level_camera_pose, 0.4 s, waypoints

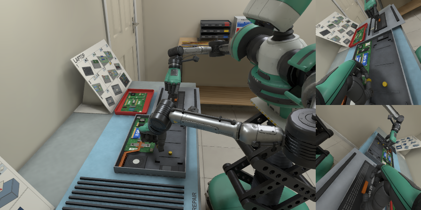R 81 481 1000, -1 100 0, -14 0 -99, 29, tips 16 16 107, 16 77 108, 6 43 74, -10 40 66, -22 39 60. L -10 494 617, 2 100 0, 35 -1 -94, 1, tips 18 -35 106, 19 -57 108, 6 -44 64, -10 -41 58, -21 -40 52. Base. Camera 1330, -1 47 88, 100 2 0
R520620500499600500486500401029t500500500i500500500m500500500r500500500l500500500 L497623404502600500535499406001t500500500i500500500m500500500r500500500l500500500 B500500500

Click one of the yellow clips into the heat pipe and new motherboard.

R520620500499600500486500401028t500500499 L488624412502600500535499406000t501495498i501505497m500499499r499499499l500499499
